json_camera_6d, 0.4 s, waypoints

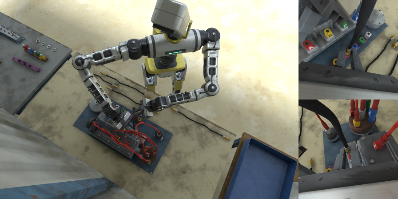R -90 187 1058, 62 65 44, -57 76 -32, 14. L -89 87 1119, -75 34 57, -13 -92 37, 14. Base. Camera 1176, 1 -38 -92
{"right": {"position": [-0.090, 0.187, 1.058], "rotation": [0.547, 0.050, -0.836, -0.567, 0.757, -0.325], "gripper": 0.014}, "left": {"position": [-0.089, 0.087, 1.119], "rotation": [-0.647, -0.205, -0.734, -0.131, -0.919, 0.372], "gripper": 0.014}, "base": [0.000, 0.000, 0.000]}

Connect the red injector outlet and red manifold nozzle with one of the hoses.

{"right": {"position": [-0.089, 0.190, 1.060], "rotation": [0.545, 0.053, -0.837, -0.569, 0.756, -0.322], "gripper": 0.000}, "left": {"position": [-0.092, 0.089, 1.123], "rotation": [-0.646, -0.207, -0.735, -0.141, -0.914, 0.380], "gripper": 0.000}, "base": [0.000, 0.000, 0.000]}
